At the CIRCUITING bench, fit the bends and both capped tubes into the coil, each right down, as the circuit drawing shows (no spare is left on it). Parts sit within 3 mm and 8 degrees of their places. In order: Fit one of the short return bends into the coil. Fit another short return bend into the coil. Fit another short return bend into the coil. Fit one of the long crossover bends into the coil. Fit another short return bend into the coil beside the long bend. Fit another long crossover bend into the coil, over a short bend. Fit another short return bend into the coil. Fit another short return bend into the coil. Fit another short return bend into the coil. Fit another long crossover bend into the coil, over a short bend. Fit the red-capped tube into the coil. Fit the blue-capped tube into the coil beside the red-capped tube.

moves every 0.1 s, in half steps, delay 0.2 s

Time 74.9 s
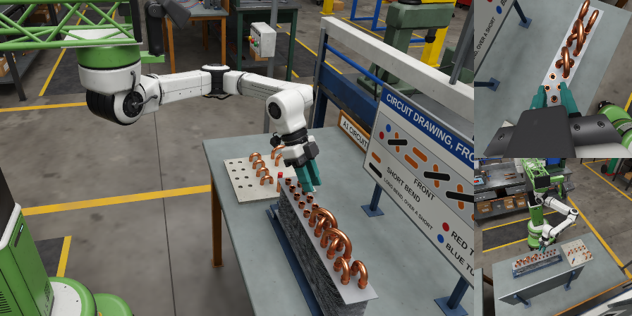C533 R551650451538586467436499423029e483608535

R466528604501468502500e414514543
R467532603503468501500e417514535
R469536602503466501500e417514531
R469536602501466502500e419516524
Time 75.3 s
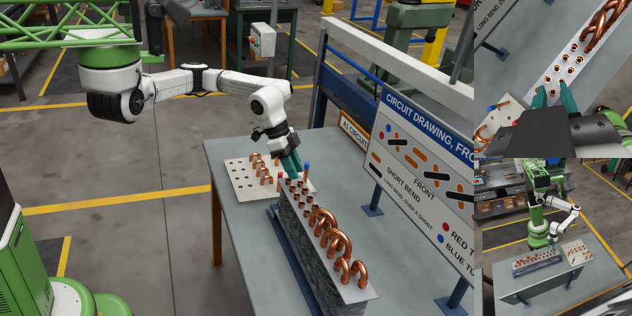C533 R544656473544587477456498410029e464610546

R469538602501468502500e417518520
R469542600501468502500e421518514
R470546599501468502500e425522508
R472548599501466502500e432524503
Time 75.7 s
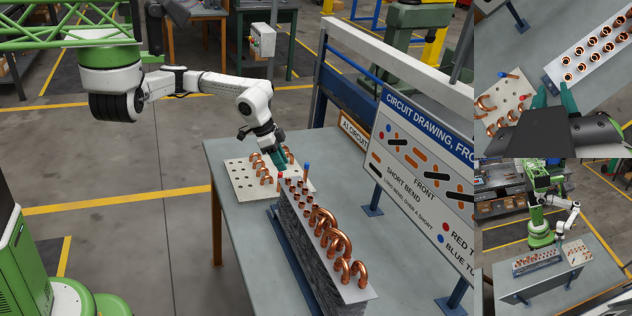C533 R537664495547587489479499402029e446614552

R473552596503466501500e439522500
R476556593503468501500e446524497
R479562589501470502500e454528493
R482570581501472502500
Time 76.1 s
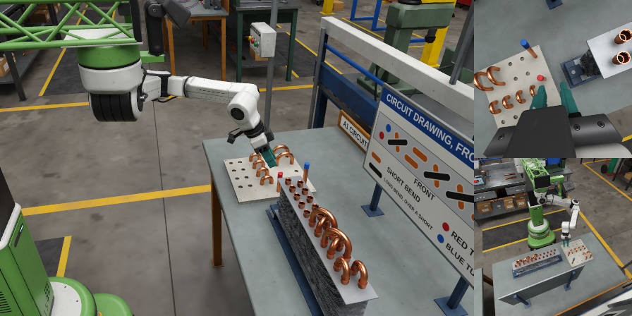C533 R531675516548588501503499400029e431619553

R488572570503478501500
R496566547500488500500
R502554530500496500500
R504538514
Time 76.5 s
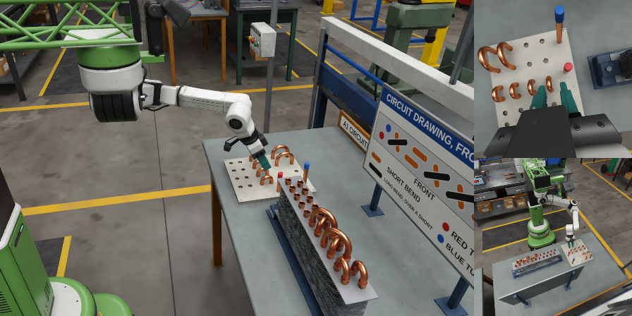C533 R528690532546588510521500402029e423626551

R504524505
R503512501
R502506499
hold
